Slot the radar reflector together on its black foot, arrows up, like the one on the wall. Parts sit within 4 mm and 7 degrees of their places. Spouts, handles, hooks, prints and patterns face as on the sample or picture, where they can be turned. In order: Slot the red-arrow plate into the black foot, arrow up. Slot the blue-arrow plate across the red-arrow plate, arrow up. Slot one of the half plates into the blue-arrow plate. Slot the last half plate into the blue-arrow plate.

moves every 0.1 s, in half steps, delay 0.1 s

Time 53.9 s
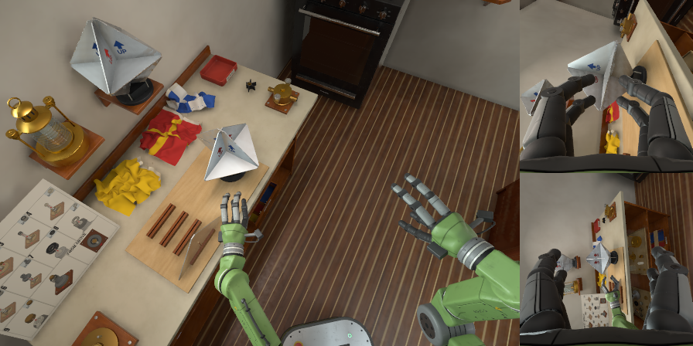C563 R580662310457544579538588472126t518426647i518574647m482574647r482426647e609710248 L473717334500508600526596492033t519525646i518476647m482475647r482525646e513733209

L493476446483510464500
L492474448483510464500
L494476448483510464500
L495478446486508463500
L494480442486508463500
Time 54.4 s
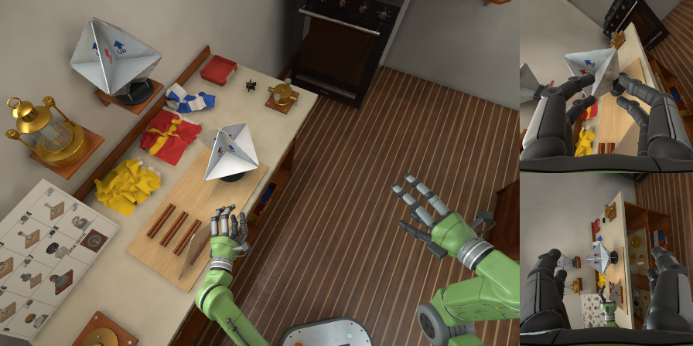C563 R580662310457544579538588472126t518426647i518574647m482574647r482426647e609710248 L472712320513520597553581476033t519525646i518476647m482475647r482525646e511732208

L493482438486508463500
L494484434486506463500
L496488430487504461500
L495492424488502461500
L498498416491500460500
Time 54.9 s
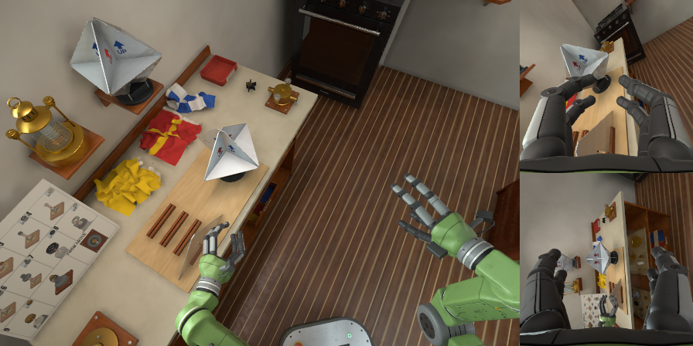C563 R580662310457544579538588472126t518426647i518574647m482574647r482426647e609710248 L471709304525525594575556465033t519525646i518476647m482475647r482525646e510731207

L498506408493498460500
L501512398495492461500
L500522392498488464500
L504530388499484466500
L505534391503480470500
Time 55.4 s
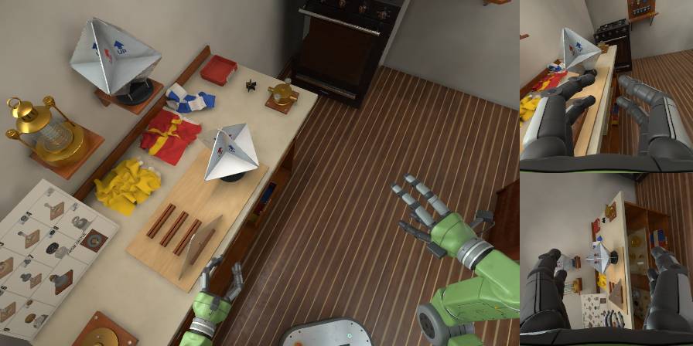C563 R580662310457544579538588472126t518426647i518574647m482574647r482426647e609710248 L470711280527522594591526468033t519525646i518476647m482475647r482525646e520730201

L505534397502480473500
L504532409503482476500
L502526423502486480500
L502520442502490486500
L501514461500492492500
